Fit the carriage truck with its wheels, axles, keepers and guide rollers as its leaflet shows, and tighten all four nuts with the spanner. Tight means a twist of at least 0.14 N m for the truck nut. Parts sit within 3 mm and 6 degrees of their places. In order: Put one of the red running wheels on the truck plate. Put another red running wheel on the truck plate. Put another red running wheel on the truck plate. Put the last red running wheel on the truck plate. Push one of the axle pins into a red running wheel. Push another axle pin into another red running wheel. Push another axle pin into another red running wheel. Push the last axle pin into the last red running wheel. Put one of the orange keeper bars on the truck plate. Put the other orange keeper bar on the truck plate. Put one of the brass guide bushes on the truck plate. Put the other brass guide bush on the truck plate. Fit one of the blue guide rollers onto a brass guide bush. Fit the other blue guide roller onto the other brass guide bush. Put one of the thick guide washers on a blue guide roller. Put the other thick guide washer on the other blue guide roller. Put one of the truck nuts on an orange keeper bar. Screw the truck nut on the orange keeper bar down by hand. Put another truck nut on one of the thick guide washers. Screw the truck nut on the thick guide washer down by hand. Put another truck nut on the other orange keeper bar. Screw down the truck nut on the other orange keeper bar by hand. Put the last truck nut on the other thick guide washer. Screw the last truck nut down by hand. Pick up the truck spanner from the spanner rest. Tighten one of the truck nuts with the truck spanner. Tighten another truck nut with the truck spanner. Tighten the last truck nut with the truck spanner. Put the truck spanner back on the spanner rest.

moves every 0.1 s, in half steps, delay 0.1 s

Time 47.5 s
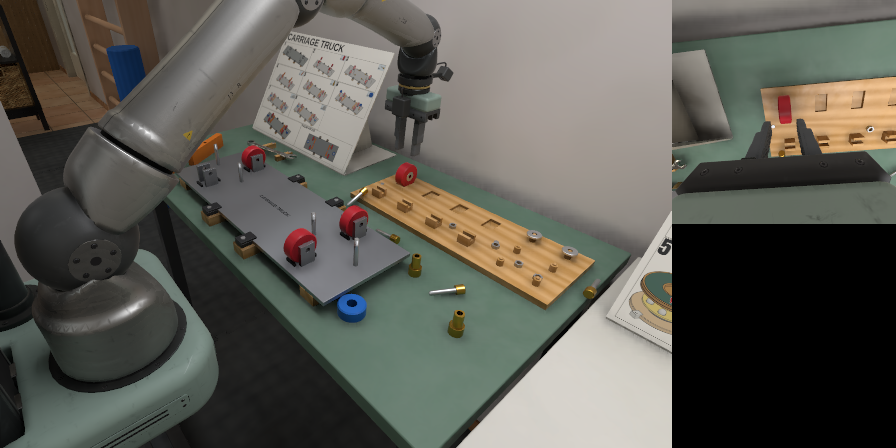C533 R544594463500600500564500423035e488511396

R501518501
hold
hold
hold
hold
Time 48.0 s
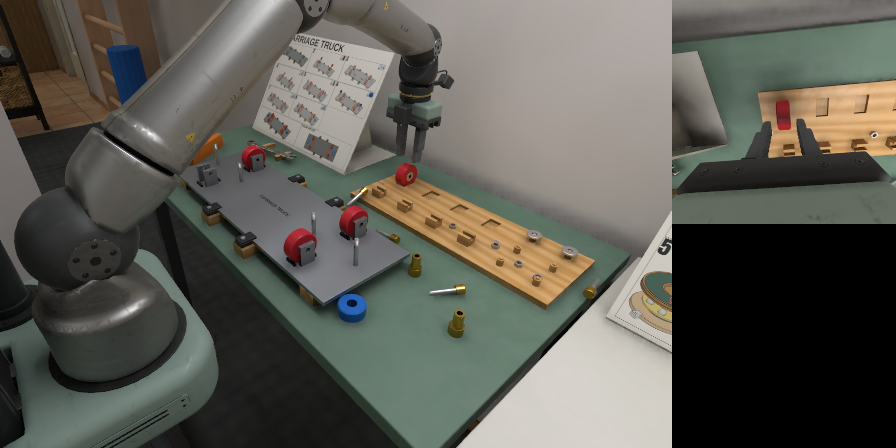C533 R544597463500600500564500423035e489511396

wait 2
R500508500
R500516500
R500522500
R500524500
R500522500
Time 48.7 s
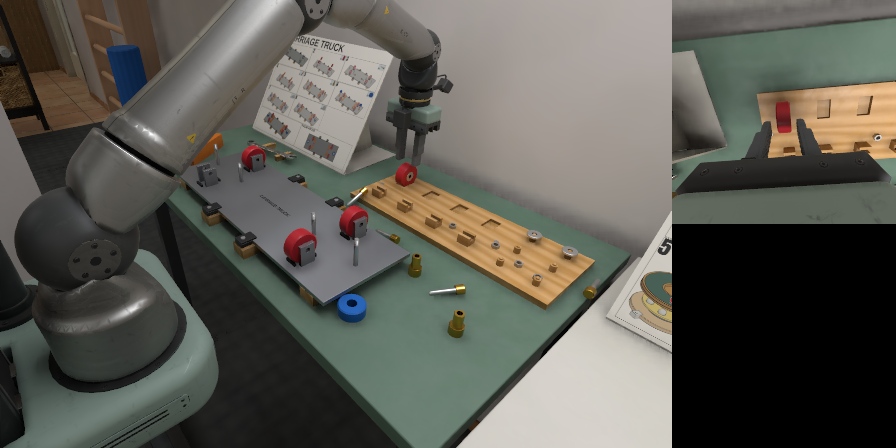C533 R544600463500600500564500423035e489513397

R500516500
R500508500
hold
hold
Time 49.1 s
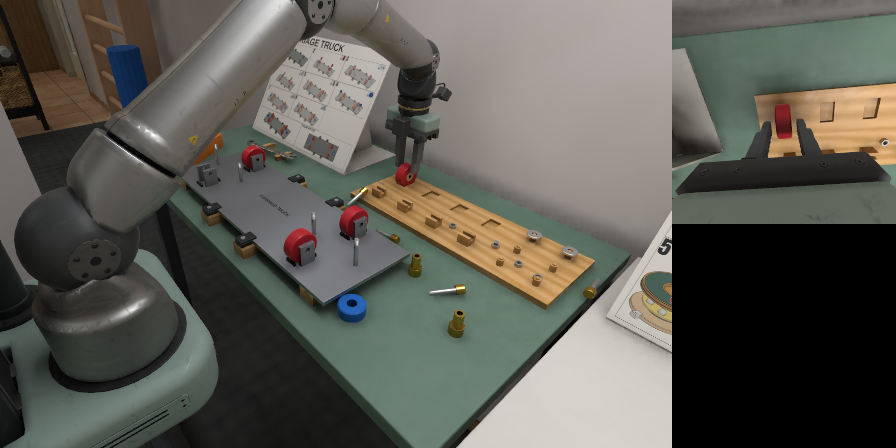C533 R544603463500600500564500423035e490513397

R500500500500500500477
hold
hold
hold
hold
